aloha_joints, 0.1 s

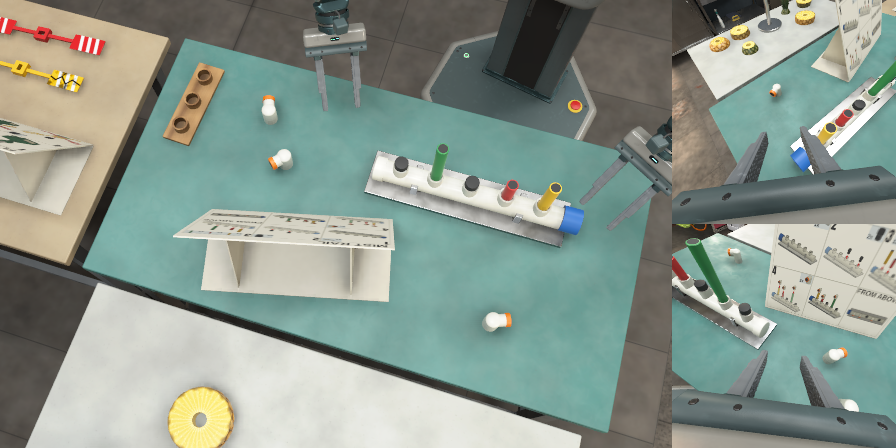R joints 67 64 -56 122 -103 71 20, 614 -269 145, 49 37 -79, 59 -81 -1, 60. L joints 61 60 -34 126 -108 92 34, 603 315 212, 58 -20 -79, -33 -94 0, 59. Torso joints 626. Base. Camera 1235 141 1476, -26 -20 -94, -51 86 -4
[1.064, 1.042, -0.596, 2.208, -1.892, 1.606, 0.600, 0.46, 1.177, 1.112, -0.978, 2.137, -1.803, 1.235, 0.346, 0.47, 0.626, 0.000, 0.000, 0.000]

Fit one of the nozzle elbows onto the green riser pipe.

[1.065, 1.041, -0.597, 2.208, -1.893, 1.607, 0.601, 0.46, 1.118, 1.200, -0.967, 2.042, -1.752, 1.163, 0.191, 0.47, 0.626, 0.000, 0.000, 0.000]
